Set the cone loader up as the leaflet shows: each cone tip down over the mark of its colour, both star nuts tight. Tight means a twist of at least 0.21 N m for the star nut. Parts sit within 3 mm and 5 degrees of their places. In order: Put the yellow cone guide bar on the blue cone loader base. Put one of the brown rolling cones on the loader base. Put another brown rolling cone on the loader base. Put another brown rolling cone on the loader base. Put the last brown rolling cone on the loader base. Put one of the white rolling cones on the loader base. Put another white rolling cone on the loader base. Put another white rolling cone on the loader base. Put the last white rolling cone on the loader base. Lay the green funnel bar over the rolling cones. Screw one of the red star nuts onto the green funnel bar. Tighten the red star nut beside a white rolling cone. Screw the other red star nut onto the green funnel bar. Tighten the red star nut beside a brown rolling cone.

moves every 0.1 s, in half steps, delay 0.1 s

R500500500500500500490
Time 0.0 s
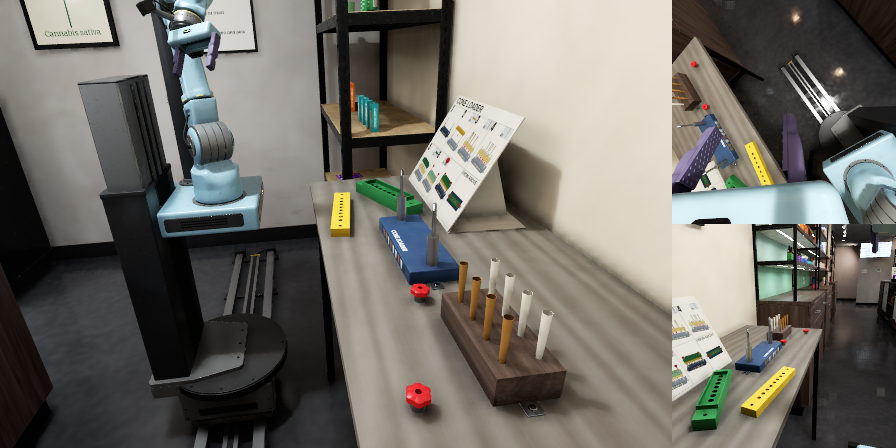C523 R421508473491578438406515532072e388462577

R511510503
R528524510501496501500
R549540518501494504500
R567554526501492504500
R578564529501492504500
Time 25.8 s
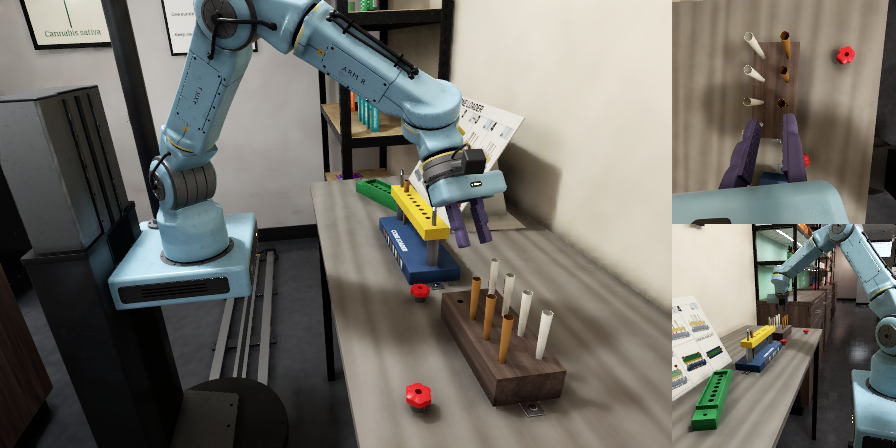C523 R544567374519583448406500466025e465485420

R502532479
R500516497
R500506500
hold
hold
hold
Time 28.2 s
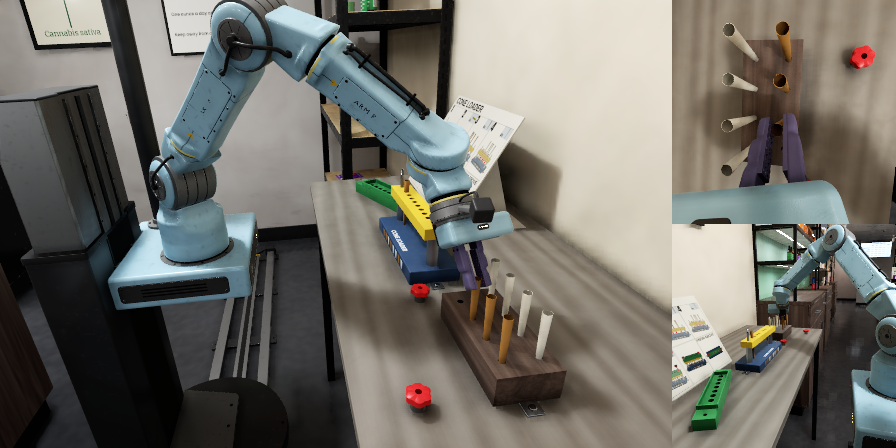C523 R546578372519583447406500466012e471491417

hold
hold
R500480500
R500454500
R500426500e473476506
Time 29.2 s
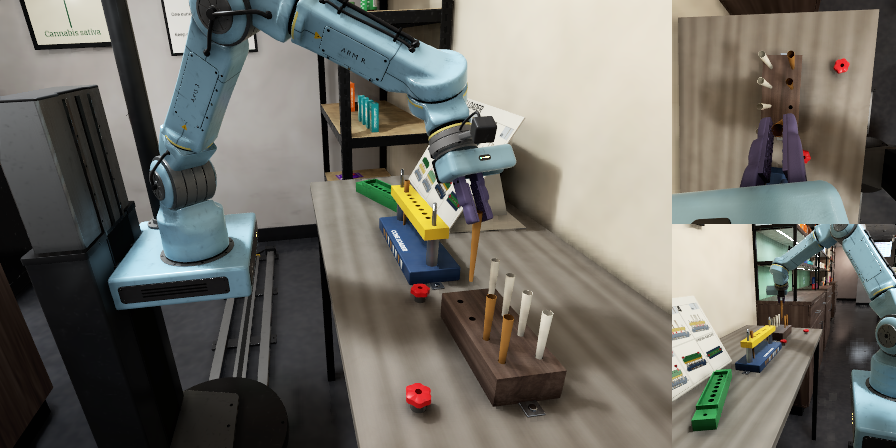C523 R545551380519583447406500466011e461479426

R492448589
R490456593500500500500
R491464597e478474544
R491468600
R491474597500498500500
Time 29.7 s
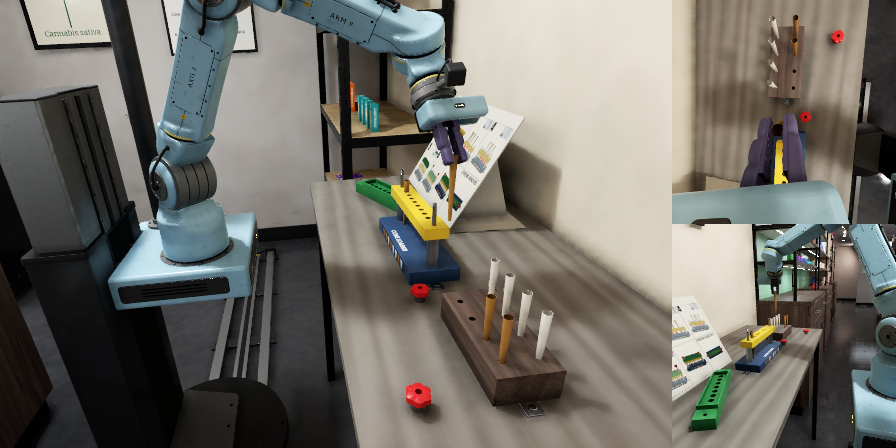C523 R543539406519583447406500466011e455471439

R491478600
R491484603
R491488603
R491492603
R491494606501498499500
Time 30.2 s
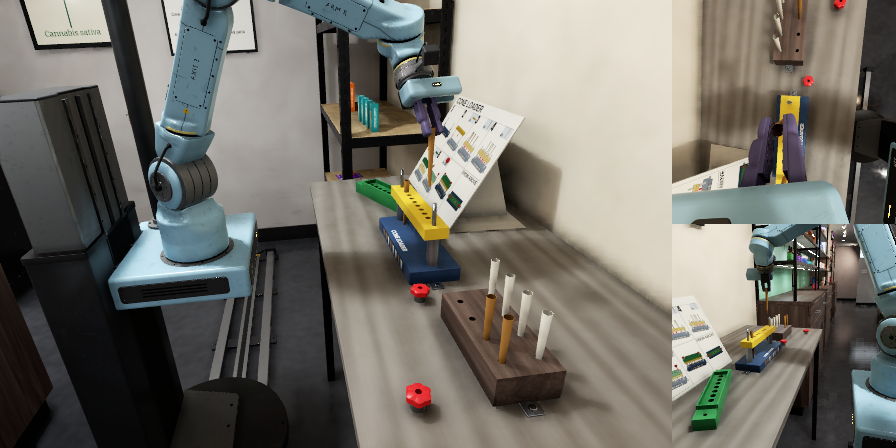C523 R540535434520583447406500465011e453467451

R491502603
R491508603e510502523
R493518593
R493530579
R495544551
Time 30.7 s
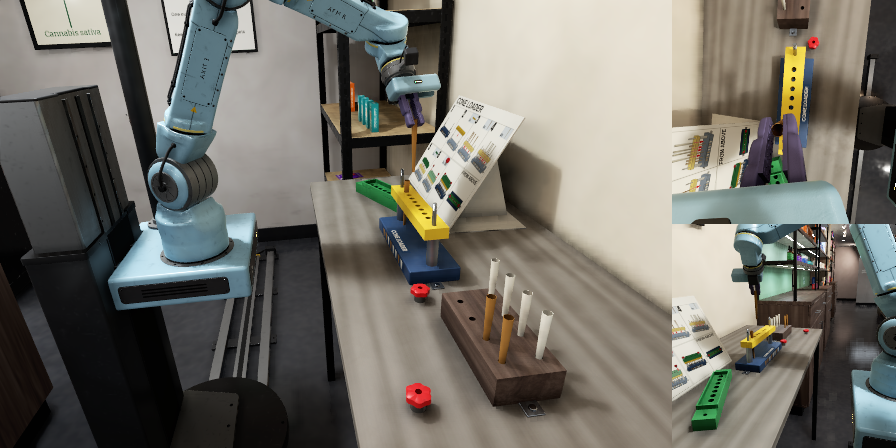C523 R538538459521583448407501464011e456468458

R497552524
R501548504
R501540501500498500500
R500522500
R500508500
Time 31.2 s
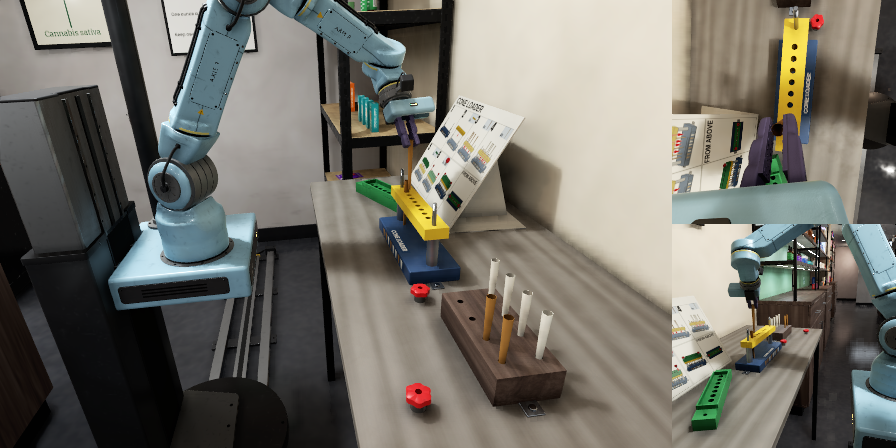C523 R537549463521583448407501463011e461470458

hold
hold
R500512500
R501526499
R501538499
R500544500
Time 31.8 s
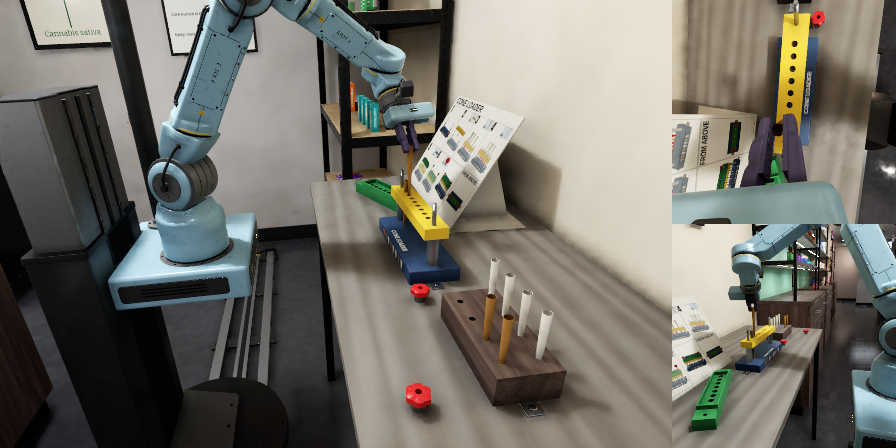C523 R538553462521583448407501463011e463471457

R500554500
R500562500e536520489
R500558500
R500550500
R500536500
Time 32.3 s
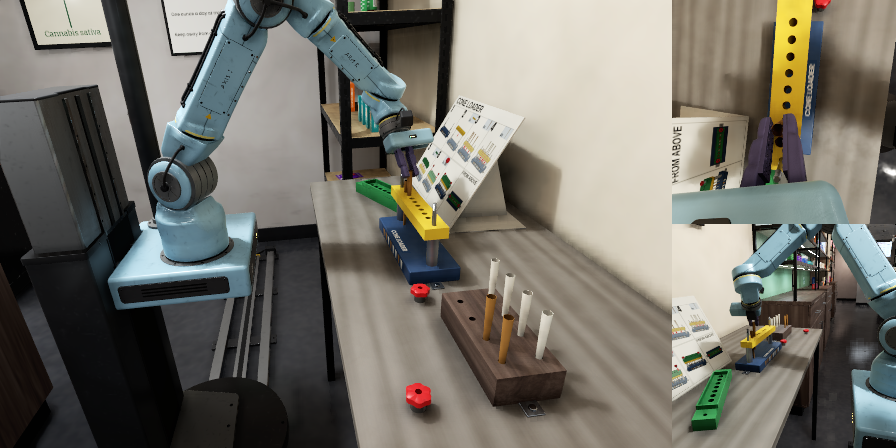C523 R538568462521583448407501464011e472476456

R499524501500500500508
R500510500
R500502500
hold
hold
